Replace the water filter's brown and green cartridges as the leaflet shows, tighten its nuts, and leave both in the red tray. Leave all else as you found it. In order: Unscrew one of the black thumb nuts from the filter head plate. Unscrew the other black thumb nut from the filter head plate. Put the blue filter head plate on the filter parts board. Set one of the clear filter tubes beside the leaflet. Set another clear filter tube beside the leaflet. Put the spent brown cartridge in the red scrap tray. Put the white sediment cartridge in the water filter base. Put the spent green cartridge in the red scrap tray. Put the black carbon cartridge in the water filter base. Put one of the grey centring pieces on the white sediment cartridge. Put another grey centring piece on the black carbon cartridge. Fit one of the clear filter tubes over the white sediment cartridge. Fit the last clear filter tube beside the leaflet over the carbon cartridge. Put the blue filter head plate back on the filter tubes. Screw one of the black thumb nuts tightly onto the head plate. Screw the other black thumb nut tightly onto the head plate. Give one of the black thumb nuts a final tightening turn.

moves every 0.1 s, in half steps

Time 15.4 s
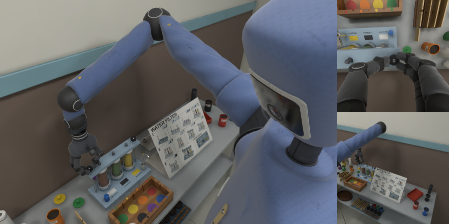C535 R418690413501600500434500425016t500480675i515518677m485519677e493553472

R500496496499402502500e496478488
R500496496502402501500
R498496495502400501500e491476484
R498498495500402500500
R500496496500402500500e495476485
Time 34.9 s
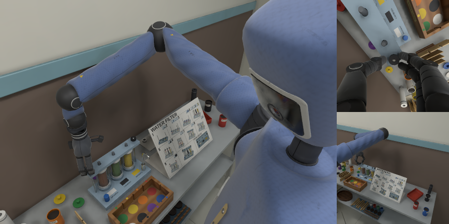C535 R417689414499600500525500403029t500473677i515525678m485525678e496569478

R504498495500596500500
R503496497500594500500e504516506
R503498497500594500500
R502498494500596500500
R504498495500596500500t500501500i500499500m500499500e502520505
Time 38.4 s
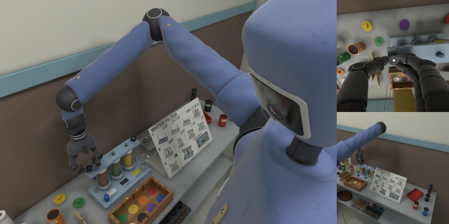C535 R417689412500600499569500573017t500480676i515519677m485519677e493554472

R503496497502402501500
R503496497502402501500
R503496497500404500500
R503496497500404500500e495476485
R503496499500402500500
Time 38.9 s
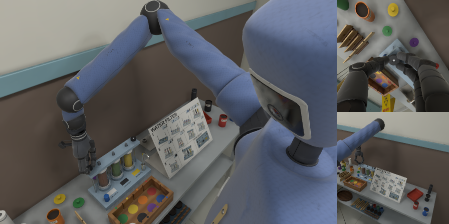C535 R417689412500600500484500599017t500480676i515519677m485519677e491546468

R503496499500402500500
R503496499500416500500t500506498i500495499m500496499
R501496498500448500500t500501500i500499500m500499500e497486490
R501496498500478500500t500499500i500501500m500501500
R501496496500494500500t500498500i500503500m500503500
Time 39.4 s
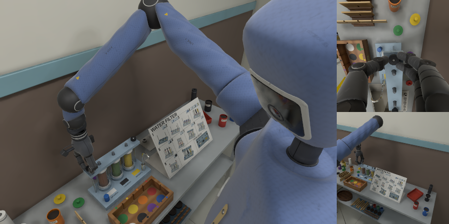C535 R418689412500600500430500572019t500478677i515520678m485519678e491541464

Rt500497500i500504500m500504500
hold
Rm500503500
R501498496500514500500t500498500i500501500
R501500496500552500500i500501500m500502500
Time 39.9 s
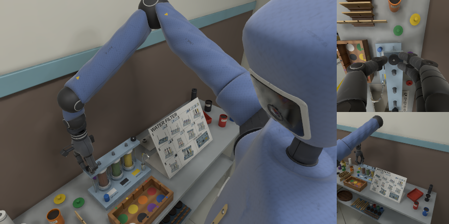C535 R418689412500600500432500574027t500475677i515524678m485524678e491541465

R500500496500586500500i500501500
R499500497500598500500t500499500i500501500e502532518
R499498497500598500500
R500498496500598500500
R500496496502598501500e503530514
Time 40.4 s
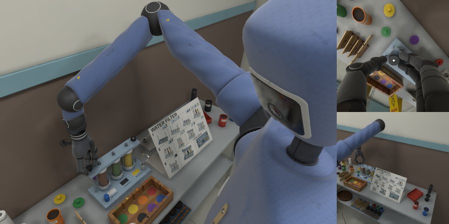C535 R417689412500600499514501599029t500473677i515525678m485525678e492549470

R499496497500598500500
R501498498500598500500
R500498500500598500500e502528511
R501498498501598498500
R499496497500598500500
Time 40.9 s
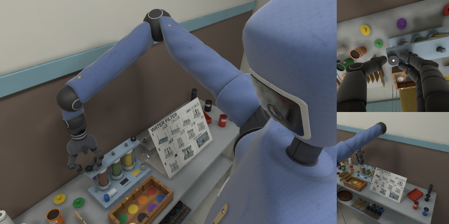C535 R417689412500600499588500548029t500473677i515525678m485525678e493556473

R501498498500600500500e504528512
R503498499500598500500
R501496498501598498500
R503498499501598498500e503524510
R502498501502594501500
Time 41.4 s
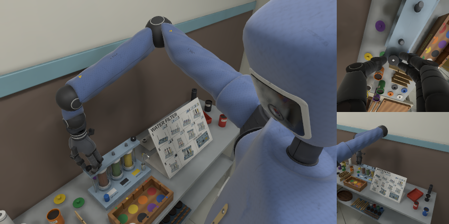C535 R417689413500600499591500458029t500473677i515525678m485525678e495563476

R501498498502594501500
R503498497500594500500e502526507
R503498499500594500500
R503496499500594500500
R503498497501594498500e502522507
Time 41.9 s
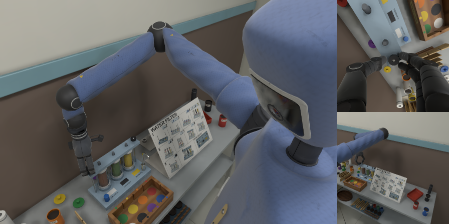C535 R417689413499600500532500405029t500473677i515525678m485525678e496569478

R504498495500594500500
R503498497500594500500e502518505
R503498497500596500500
R502496494500596500500
R504498495500594500500e502522505
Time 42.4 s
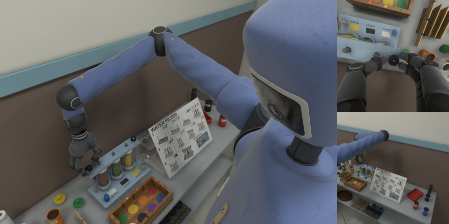C535 R418689413500600500439500421029t500473677i515525678m485525678e496574480

R501498496500594500500t500505500i500496500m500495500
R501498496500594500500
R501498496500594500500t500505500i500496500e501516503
R502496494500594500500t500501500i500496500m500499500
R502496494500594500500t500501500i500500501
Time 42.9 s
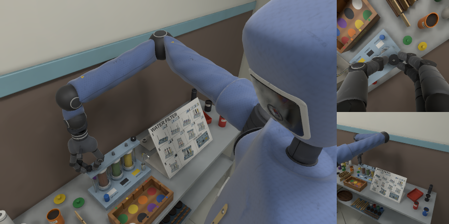C535 R418689413500600500400500498021t500477677i515521678m485521678e496578480

R501498496500558500500t500504498i500499499m500498499
R501498498500484500500t500507497i500497498m500495498e500500500
R501498498500428500500t500508497i500495498m500494498
R501496498500408500500e501484498
R501496498500404500500t500506498
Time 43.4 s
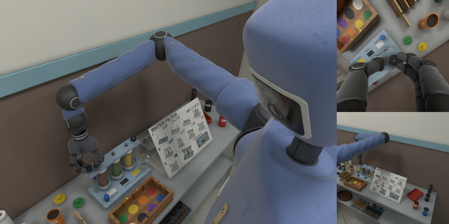C535 R418689413500600500402500480018t500479676i515520677m485520677e496577480

R501496498500406500500
R500496500500406500500e501482498
R499496497502406501500
R499496497502406501500
R499496497500406500500e501486498
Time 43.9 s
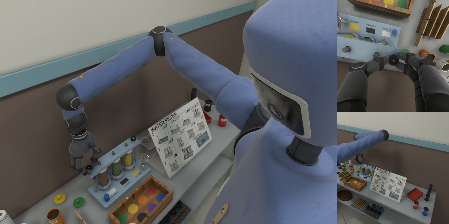C535 R418689413500600500454500411018t500479676i515520677m485520677e496573479

R499496497500406500500
R500496496500406500500e498482495
R500496496500406500500
R500496496500406500500
R500496496500406500500e500480496
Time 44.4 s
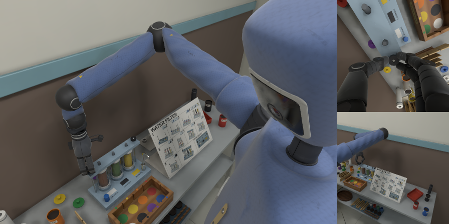C535 R417689413500600500541500409018t500479676i515520677m485519677e495568478

R500496496500404500500
R500496494500404500500
R500496494499402502500e501482496
R502496494499402502500
R502496494500402500500
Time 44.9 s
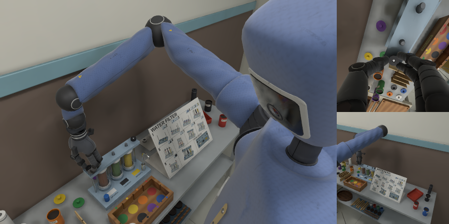C535 R417689413500600499597500477018t500479676i515520677m485519677e494561475

R502496494502402501500e493480489
R502496494500402500500
R502496494500402500500e497478490
R504496495500404500500
R504496495500404500500
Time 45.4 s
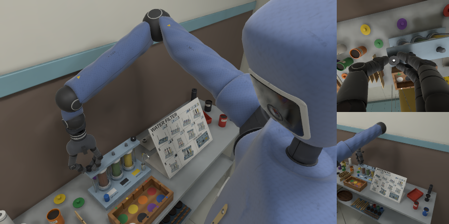C535 R417689412500600500577500564018t500479676i515520677m485519677e493555472

R503496497500402500500e497476490
R504496495499402502500
R503494497500402500500
R503494497500402500500e495476485
R503496497500410500500
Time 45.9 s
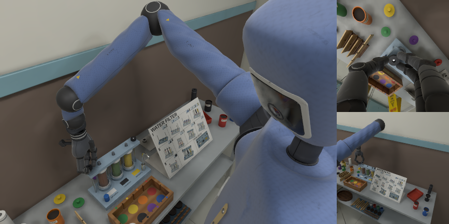C535 R417689412500600500494500600018t500479676i515520677m485520677e492547468

R501496496500444500500
R501496498500480500500
hold
Rt500504499i500498500m500497500
Ri500499500
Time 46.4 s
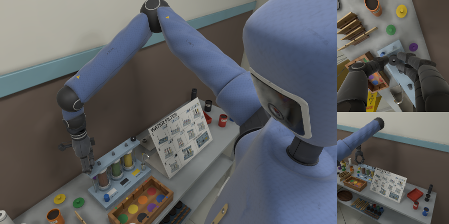C535 R417689412500600500469500595018t500479676i515520678m485520678e492545467

R501494496t500503499m500498499
R501490496t500502499e505516510
R501488496m500498499e507524515
R501488498i500499500e507522515
R501488498t500502500e503512508
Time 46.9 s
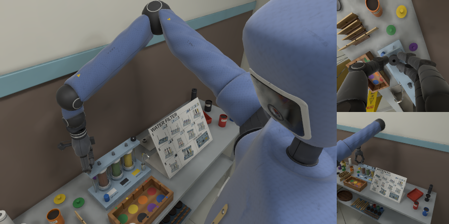C535 R417687412500600500470500595019t500479676i515520678m485520678e493548470

R501488496
hold
hold
hold
E498500
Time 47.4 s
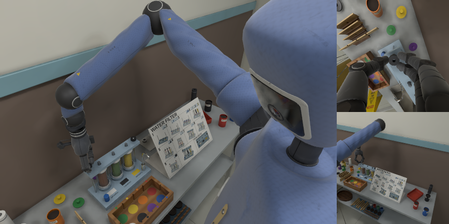C535 R417686412500600500470500595019t500479677i515521678m485520678e493548470

E483504
E456510
E422518
E392525
E371530
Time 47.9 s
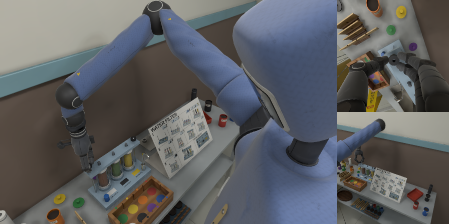C535 R417686412500600500470500595019t500479677i515521678m485520678e493548470

E363532
E369530
E389525
E420518
hold
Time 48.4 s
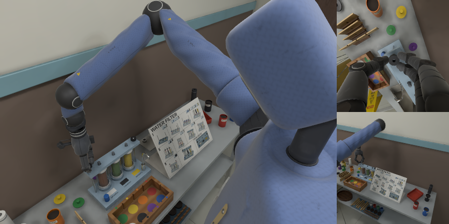C535 R417686412500600500470500595019t500479677i515521678m485520678e493548470

hold
hold
hold
hold
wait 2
R503472500500508500500
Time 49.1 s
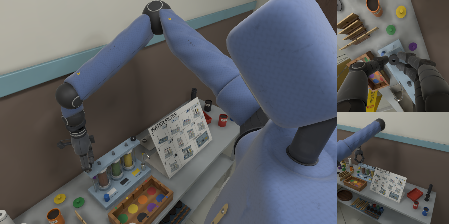C535 R418685412500600500470500595019t500479677i515520678m485520678e493548470

R505448504500522500500
R512448509500548500500
R518464514502576499500
R517480520502592499500e525514524
R515494521500598500500t500503499e525518524
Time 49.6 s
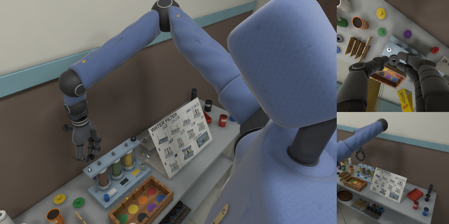C535 R421676417500600500532500595019t500479677i515520678m485520678e501546474

R518500521500600500500e523526525
R521498522502600499500e525528527
R520498520502600499500i500498499e523526525
R520498520500600500500e525524524
R518498521500600500500e527522523
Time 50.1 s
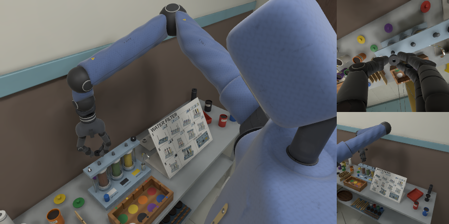C535 R426676423500600500596500529019t500479676i515520678m485520678e508552481

R521500522502598499500
R520506520502598499500
R518520521500600500500e521536522
R517536520500590500500e518540521
R514550512500564500500e506544515
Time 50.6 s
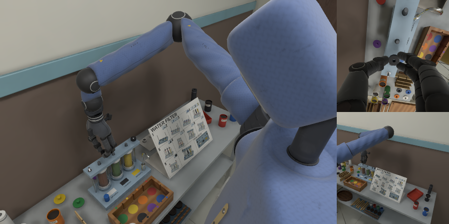C535 R431682430500600500583500445019t500479676i515520678m485520678e514560487

R508552504500536500500e500538510
R504540499502516499500
R503522498t500502499i500499499
R500508497501500502500i500499500m500498500
hold
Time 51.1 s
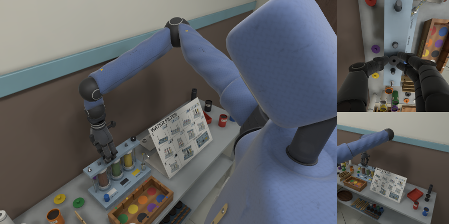C535 R431691430501600500576500436019t500479676i515521678m485521678e513566488

Ri500499500
Rm500498499
Rt500501500
R502494496t500501500i500499500m500499500
R502492496t500499500i500501500m500501500
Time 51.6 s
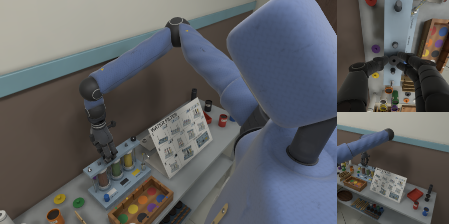C535 R431690430500600500577500436020t500479676i515521678m485521678e513566488

R500490497t500498500i500503500m500503500
R500490497t500496500i500504500m500504500
R500488497t500496500i500505500m500505500
R503480498500502500500t500496500
R504462499500508500500
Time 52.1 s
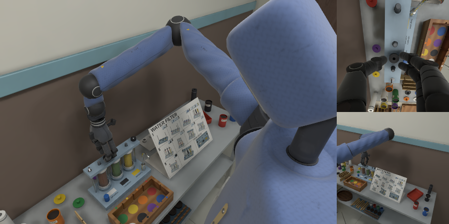C535 R431687430500600500576500435030t500473677i515526678m485526678e514564488

R508448504500520500500
R514448512500544500500t500499500
R523458521500568500500e538492514
R529478529500586500500e540504517
R531494532499596498500e543518521
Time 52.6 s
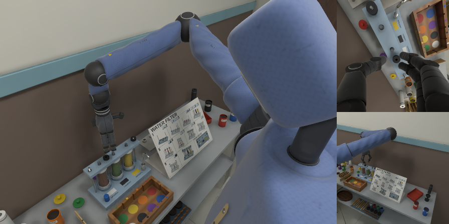C535 R437677436499600500528500404032t500472677i515527678m485527678e523561491

R532502533499600498500e543524521
R532502533502600499500e543522521
R533500531502600499500e542522519
R533500531500602500500e546520518
R534502532500602500500e545524517
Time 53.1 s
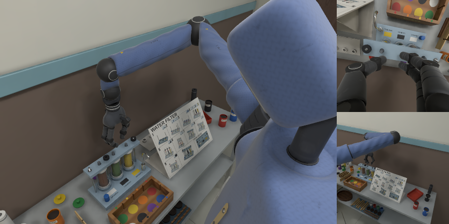C535 R445678446499600500437500422032t500472677i515527678m485527678e535566496

R534502532500600500500e544524515
R533502531500600500500e542522513
R531500532500602500500e544518512
R531500532500600500500e547518513
R533500531502600499500e544518512
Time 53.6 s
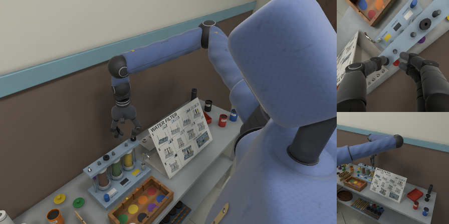C535 R454679456500600500400500507032t500472677i515527678m485527678e548571500

R531500529502594499500e540496507
R527502527500582500500e530466497
R520500520500564500500e526468498
R513496510500542500500e518492501
R508498504500522500500
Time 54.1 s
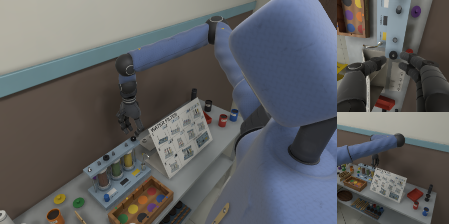C535 R459680462500600500422500562032t500472677i515527678m485527678e555567501

hold
hold
hold
hold
R502518496502508499500t500501500i500499500m500499500
R502538496502514499500t500506499i500495499m500495499
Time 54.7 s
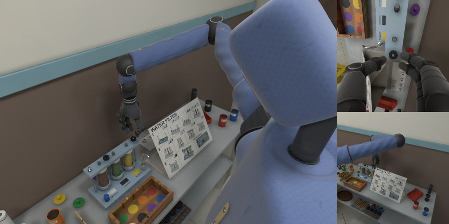C535 R460682462500600500424500565032t500472677i515527678m485527678e555568501

R502542496500514500500t500502500i500497500m500497500
R499532496501512502500t500506498i500495499m500495499
R502518496t500502500i500498500m500498500
R502506496500502500500t500503500i500496500m500496500
Rt500497501
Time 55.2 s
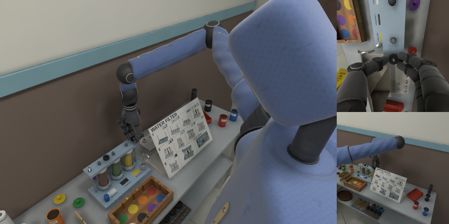C535 R460690462500600500430500572022t500477676i515521678m485522678e553572501

Rt500499500i500501500m500501500
Rt500509497i500494498m500494498
Rt500519493i500487495m500487495
R502498496500494500500t500524490i500482493m500482493
R500496497500460500500e506494501
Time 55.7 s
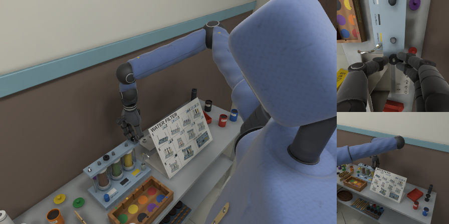C535 R460690462501600500429500571018t500479675i515519677m485519677e553572501

R502496499500424500500i500482494m500483494
R502496499500408500500e504490499
R502496499500406500500
R502498499501406502500i500483493
R502498499500406500500e503496500
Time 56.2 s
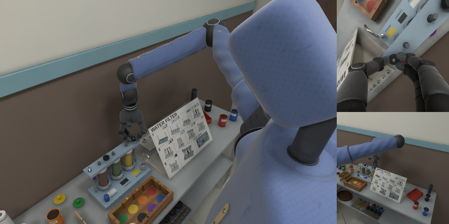C535 R460690462500600500400500497017t500479675i515519677m485519677e554570501

R502496499500406500500
R499498498500404500500e499492498
R500498497500404500500
R500496497500406500500e499494498
R500498497500406500500
